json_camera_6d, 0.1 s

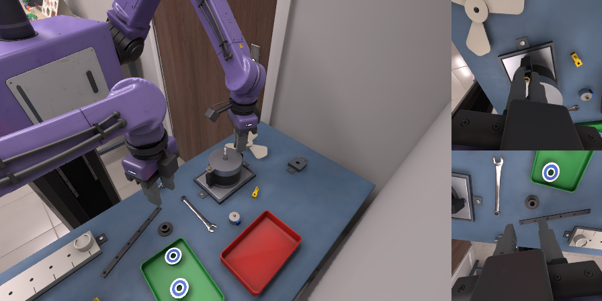R -137 86 489, -2 73 68, -44 60 -66, 35. L 41 -14 668, -2 74 68, 30 65 -70, 9. Base. Camera 544, 1 -73 -68
{"right": {"position": [-0.137, 0.086, 0.489], "rotation": [0.896, 0.315, -0.314, -0.444, 0.601, -0.664], "gripper": 0.035}, "left": {"position": [0.041, -0.014, 0.668], "rotation": [0.954, -0.192, 0.232, 0.301, 0.648, -0.700], "gripper": 0.009}, "base": [0.000, 0.000, 0.000]}

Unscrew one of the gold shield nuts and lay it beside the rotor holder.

{"right": {"position": [-0.137, 0.086, 0.489], "rotation": [0.896, 0.315, -0.314, -0.444, 0.602, -0.664], "gripper": 0.035}, "left": {"position": [0.040, -0.014, 0.668], "rotation": [0.500, -0.581, 0.642, 0.866, 0.346, -0.362], "gripper": 0.000}, "base": [0.000, 0.000, 0.001]}
